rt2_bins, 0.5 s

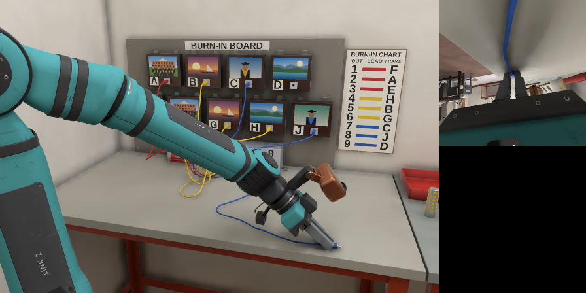R 441 -365 816, 15 -71 -68, 98 21 0, 10. Camera -325 -465 1277, 86 41 -30, 43 -90 -1

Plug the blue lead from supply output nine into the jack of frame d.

0 163 149 185 131 128 161 255
